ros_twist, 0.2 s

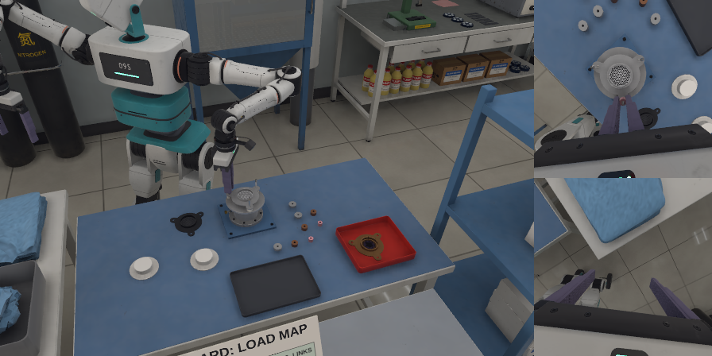R 395 -321 227, 0 0 -100, 0 -100 0, 128. L 292 440 128, 0 0 -100, 99 15 0, 14. Base. Camera 1271 948 1068, -72 -27 -63, -35 94 0

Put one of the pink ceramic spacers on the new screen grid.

right_twist: {linear: {x: 0.000, y: 0.000, z: 0.000}, angular: {x: 0.00, y: 0.00, z: 0.00}}
right_gripper: {position: 0.128}
left_twist: {linear: {x: 0.000, y: -0.001, z: -0.046}, angular: {x: 0.00, y: 0.00, z: 0.00}}
left_gripper: {position: 0.000}
cmd_vel: {linear: {x: 0.000, y: 0.000}, angular: {z: 0.00}}
